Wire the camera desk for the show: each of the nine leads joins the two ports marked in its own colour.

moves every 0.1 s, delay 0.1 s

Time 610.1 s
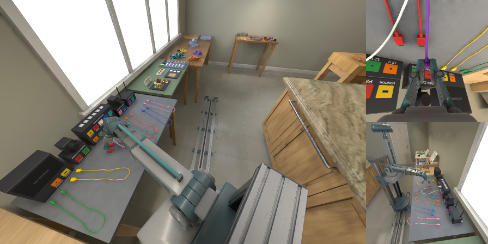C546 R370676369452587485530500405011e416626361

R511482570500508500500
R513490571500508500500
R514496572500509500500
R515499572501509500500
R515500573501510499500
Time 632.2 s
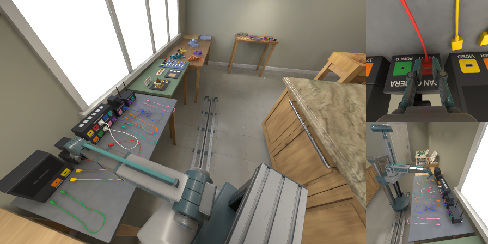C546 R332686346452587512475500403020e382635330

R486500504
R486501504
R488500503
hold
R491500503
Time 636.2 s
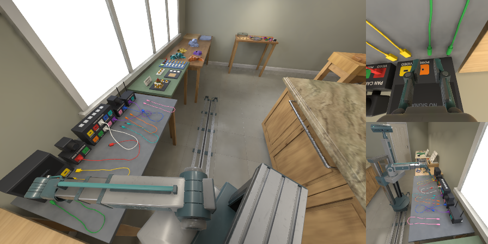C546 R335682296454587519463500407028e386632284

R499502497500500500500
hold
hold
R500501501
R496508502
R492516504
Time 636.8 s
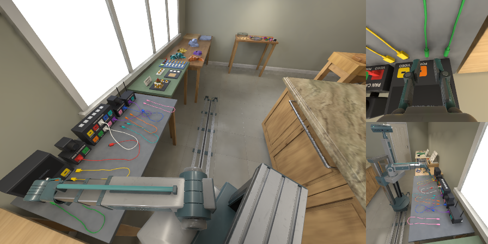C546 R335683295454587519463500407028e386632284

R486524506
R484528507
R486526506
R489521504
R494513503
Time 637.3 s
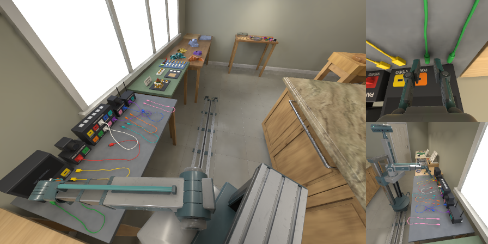C546 R329693297454587519463500407028e380641286

hold
R499502501
hold
hold
R500500500500499500472
hold
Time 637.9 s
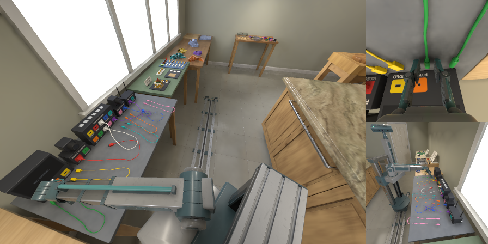C546 R328695298454587519463500407028e379642286

hold
hold
hold
hold
R501493500
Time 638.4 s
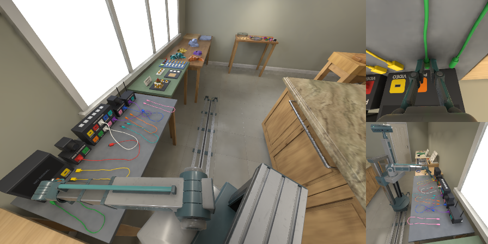C546 R328695298453587518464500407012e379642286

R504482500
R508469508
R513459520500499500500
R516458536500498500500
R517462549500497500500
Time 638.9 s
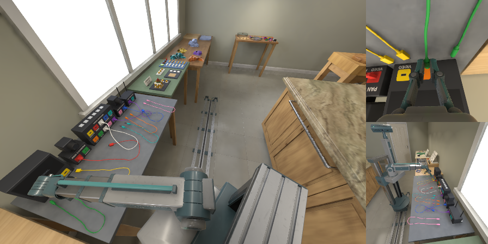C546 R332683303453587518465500406012e383632291

R518469558500496500500
R517475563500495500500
R518485565500495500500
R518495567500495500500
R518506567500495500500
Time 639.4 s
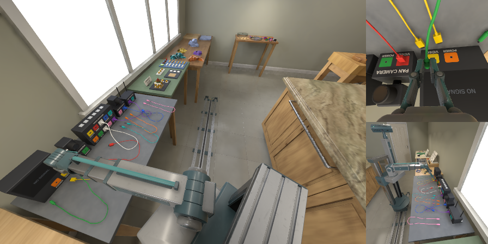C546 R339674328452587514471499404012e390624313

R518516566501495500500
R515522564501496500500
R510526561501497500500
R501525553
R489521539500499500500
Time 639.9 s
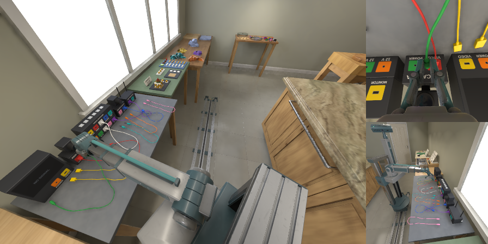C546 R344682353451587512476500403012e394631336

R485514524
hold
hold
R499500501
hold
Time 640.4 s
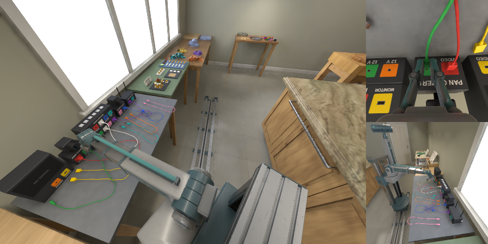C546 R340686360451587511477500403012e390635342

hold
R496502501
R493503502
R489503503501500500500
R488502504
R488501503
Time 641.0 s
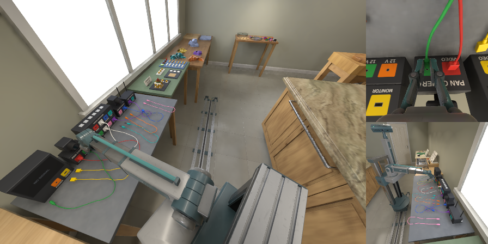C546 R337687360452587512477500403012e387635342

R488500503
R487500503
R486500503
R486500504
R488500503
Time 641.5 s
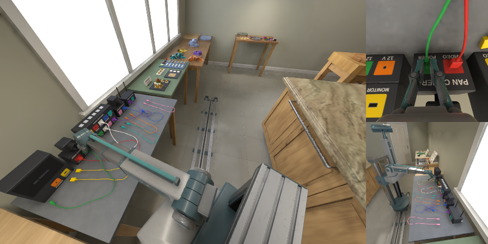C546 R334687361453587512477501403012e383635343

R488500503
hold
R493500502
R497500501
R498500501
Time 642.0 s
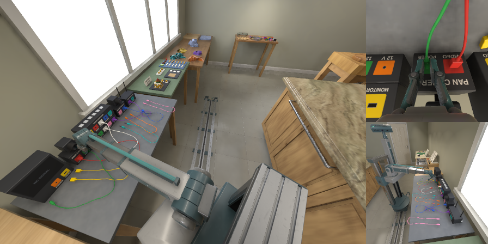C546 R334687361453587512477501403012e383635343

hold
R498500500
hold
hold
R500500500500500500500
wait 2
R499500500
R499500500500500500511
hold
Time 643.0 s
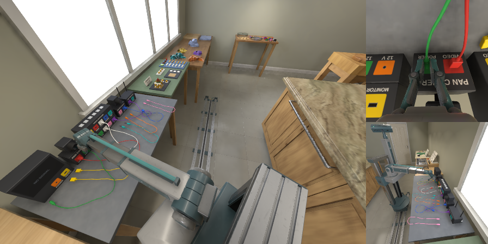C546 R334687361452587512477501403012e383635343

hold
hold
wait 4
R501497500500500501500
R505489498
R509481491
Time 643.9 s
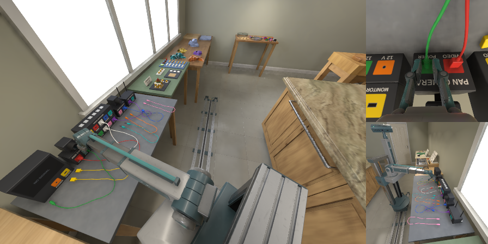C546 R334686361452587512477501403023e384635343

R512476478500501500500
R510477463
R505484448500502500500
R499492438500503500500
R495499433500504500500
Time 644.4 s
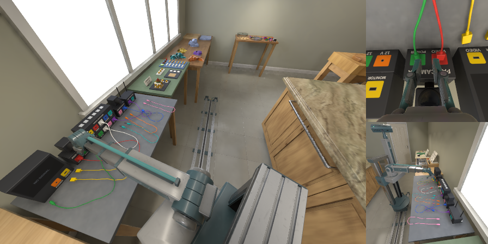C546 R337678349452587513475501403023e388628329

R493502432500504500500
R492503431500504500500
R492503431499504500500
R491503431499504500500
R492503431499504500500
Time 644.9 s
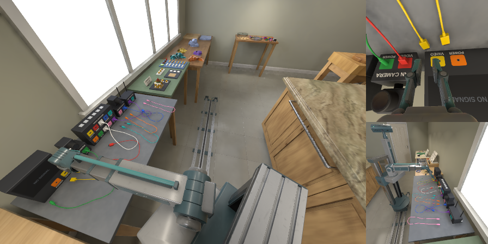C546 R335679321453587516469501405023e386629304

R492504431500504500500
R492504432500504500500
R491505433500504500500
R491506440
R492508452
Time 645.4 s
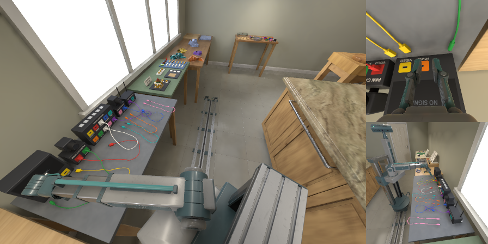C546 R331680293454587519464501407023e382630280

R493509467
R496507482
hold
hold
hold
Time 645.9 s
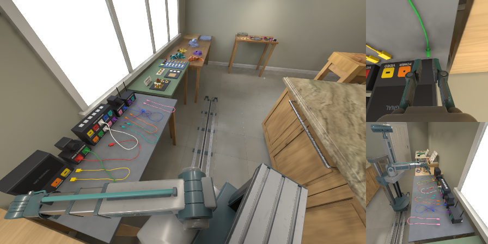C546 R329683282454587519463501407023e381632273

R495508501
R490516503499500501500
R485525504
R484529505
R485526505
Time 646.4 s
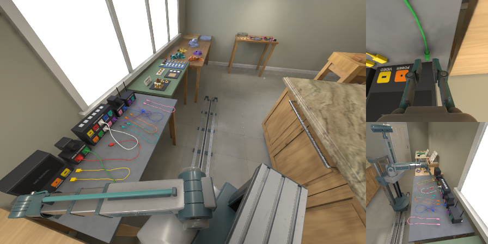C546 R326689283453586518463499407023e377638274

R489521505
R493512503
hold
hold
hold
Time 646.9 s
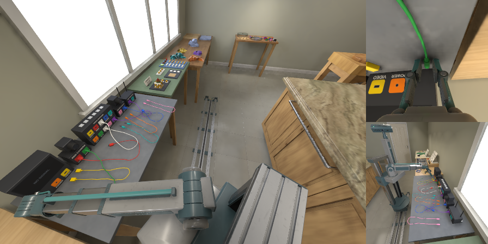C546 R323695284453586518463499407023e374642275

R500500500500500500477
hold
hold
hold
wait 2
R501498500
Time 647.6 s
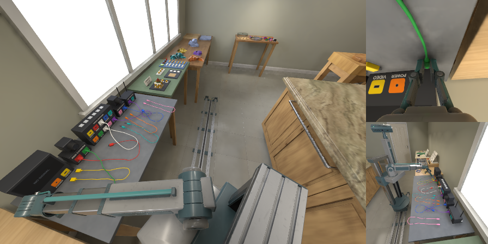C546 R323695284453586518463499407012e374642275

R505489500
R510477502
R516464512
R520456525500499500500
R520456540
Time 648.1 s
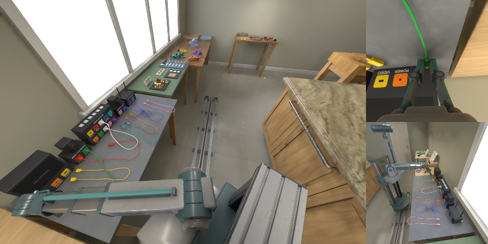C546 R326687286453586518463499407011e378634278

R519461552500498500500
R518467559
R517469563500498500500
R516470563500498500500
R516470563
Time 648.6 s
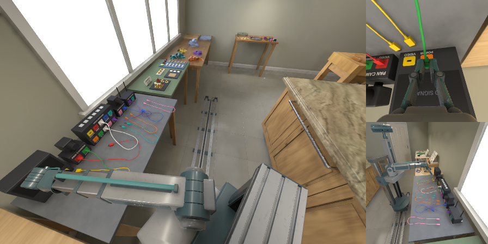C546 R333672308453587516466499406011e386622297

R516471563501498500500
R517472564501498500500
R517479565500497500500
R517487567
R517501567500498500500
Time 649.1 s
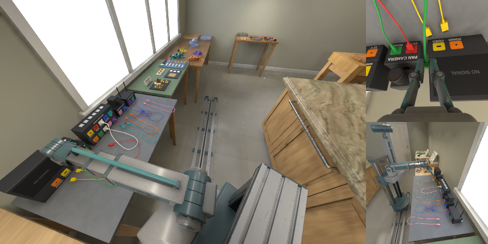C546 R340661334452587515469499405011e391614320

R517512567501498500500
R518522565501497500500
R517527564
R517529564500498500500
R517529564500498500500
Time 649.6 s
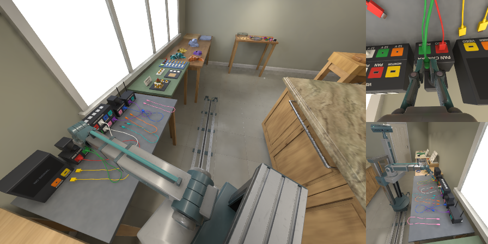C546 R347667361452587513472499404011e397620344

R517530564
R517530563501498500500
R512530562
R507529558
R495525546
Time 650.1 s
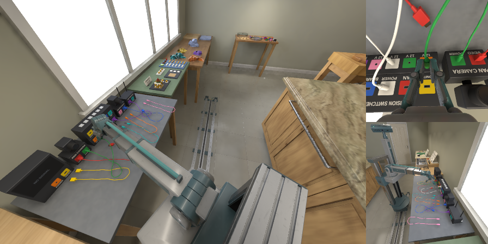C546 R353680386451586512475499403011e400630366

R486519532
R486511517
hold
R497501502
hold
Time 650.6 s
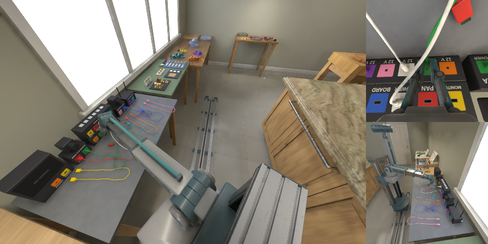C546 R349686397451586512475500403011e396635374

hold
R500500500
R500500500
R497502501499500500500
R493503503
R490503504
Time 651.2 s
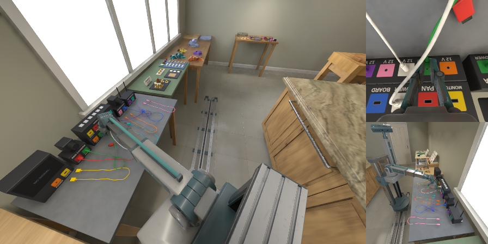C546 R348686397451586512475499403011e395635375

R488502504
R488501503
R487500503
R488500503
R486500504
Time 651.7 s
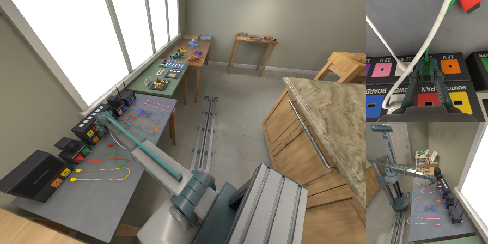C546 R344687399452587511475499403011e391635376

R486500504
R486500504
hold
hold
R494500502
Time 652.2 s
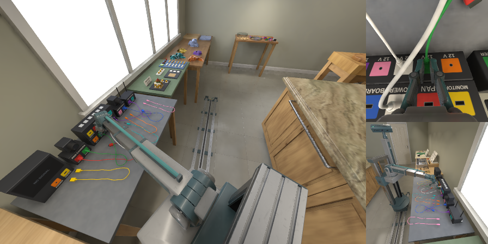C546 R343687399453588511475499403012e388635377

R498500501
R499500500
hold
R498500500
hold
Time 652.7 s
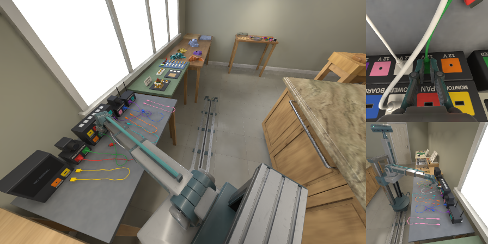C546 R344687399452587512475499403011e390635377

hold
R500500500500500500500
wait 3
R499500500500500500519
hold
hold
R500500500
hold
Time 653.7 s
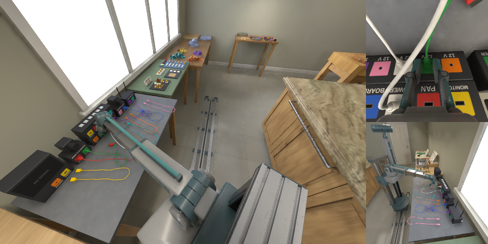C546 R343687399452587512475499403031e390635377

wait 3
R501497500500500501500
R505490499
R511479497500498501500
R519465495500494500500
R525457493500489500500
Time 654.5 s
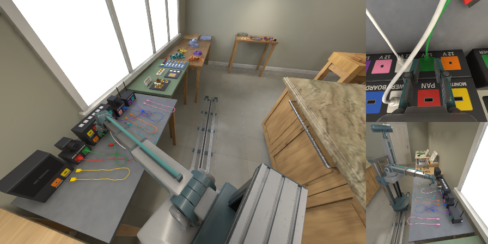C546 R345683398451587511476499403031e393631376

R529454492500483500500
R531459490500480500500
R533467488500478500500
R536479486500477500500
R539494484500477500500
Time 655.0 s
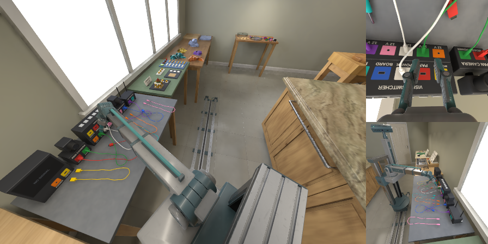C546 R357666395450587499500499400031e406617378

R541507483500477500500
R541519481500477500500
R538526482500479500500
R530528484500483500500
R520525488500489500500
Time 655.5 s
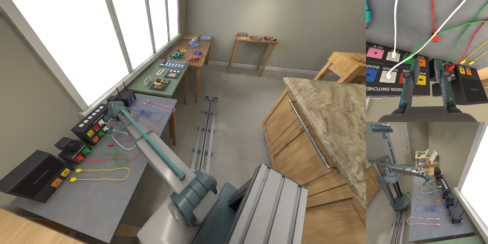C546 R373671388452586484531500405031e419623378

R511516493
R505508496
hold
hold
hold
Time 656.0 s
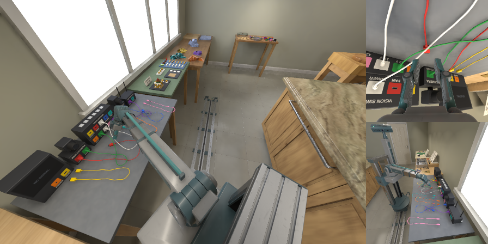C546 R378676385454587481538500407031e421626378

R490504496
R481508491500499500500
R472512486
R469514485
R468514484500499500500
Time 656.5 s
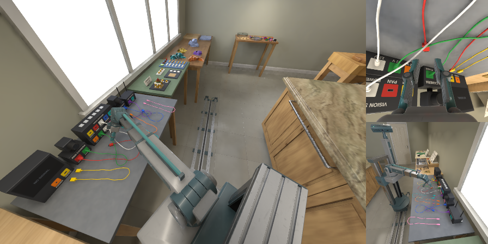C546 R370679382454587480539500408031e414629375

R468514484
R469516484500499500500
R472520486
R476525488
R479529491
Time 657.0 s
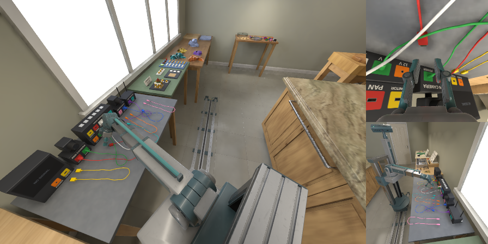C546 R358687376454587480539500408031e403635371

R482527495
R487523500
R498514506
R511507510
R523502513
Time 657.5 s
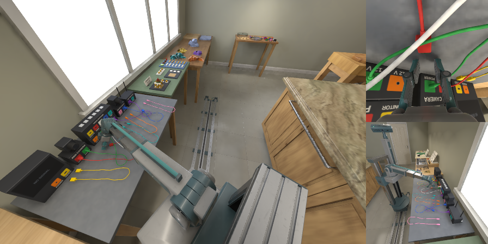C546 R355695376454587480539500408031e400642371

R531500514
R531500513
R527500511
R518500507
hold
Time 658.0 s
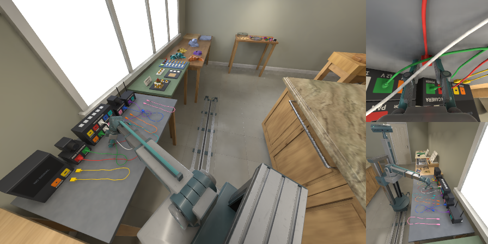C546 R366695381454586480539500408031e410642375

R503500501
hold
hold
R500500500501499500469
hold
hold
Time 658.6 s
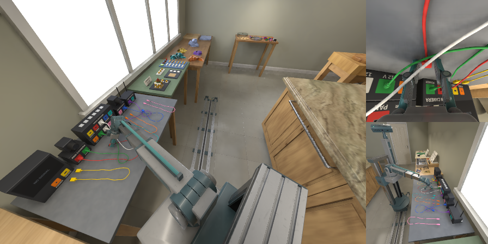C546 R366695381454587480540500408030e410642375

R500500500500500500500
hold
hold
hold
hold
R502488499
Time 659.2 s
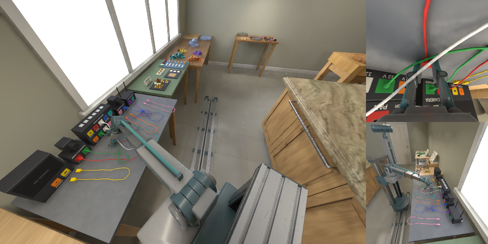C546 R366695381454587480540500408020e410642375

R505475498500501500500
R510460497500507500500
R514452497500514500500
R515452498500521500500
R513455502500524500500
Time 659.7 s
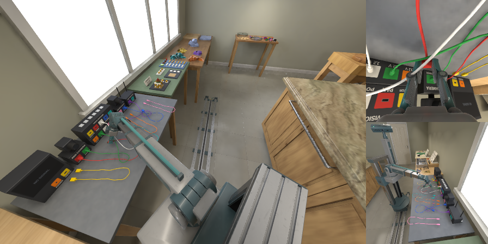C546 R370680380452587486529500404020e415630371

R502463509500525500500
R490470517500525500500
R478478524500525500500
R470483528500525501500
R462487531500523501500
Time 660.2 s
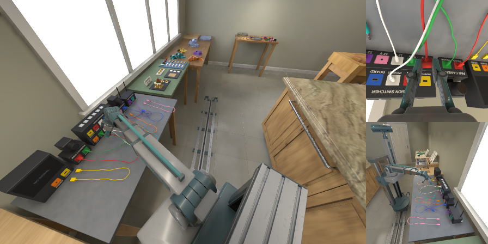C546 R366668387451587503494500400020e413620368

R456491532500520501500
R456496528500513500500
R461500521
R474502512
hold
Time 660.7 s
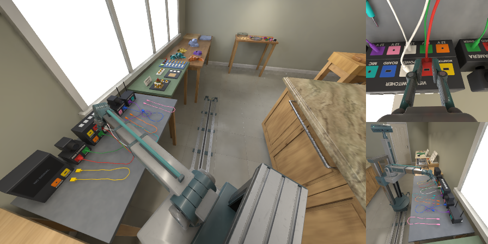C546 R350666397452587512476500403020e397618374

hold
hold
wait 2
R496502501
R493503503500501500500
R489503504
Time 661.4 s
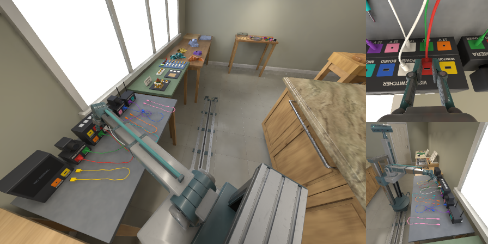C546 R348667397452587512476500403020e395619375

R488502504
R488501503
R488500503
R488500503
R486500504
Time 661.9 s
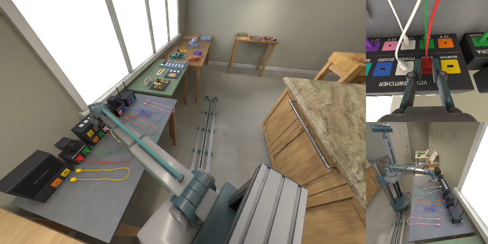C546 R345668398453587512475500403020e391619376

R485500504
R485500504
R485501504
R489500503501500503500
R494500502
